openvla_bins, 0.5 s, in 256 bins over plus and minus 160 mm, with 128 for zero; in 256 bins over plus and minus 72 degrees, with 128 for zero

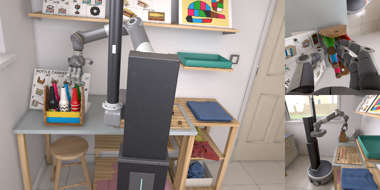R -438 -91 1528, -11 96 25, -14 24 -96, 23, tips 0 -27 176, 30 33 178, 0 19 180, -30 32 178. Base. Camera 814, 9 -92 -38

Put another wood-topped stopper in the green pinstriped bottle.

128 128 128 128 128 128 43 128 124 129 128 130 128 128 139 132 128 130 128 128 128 128
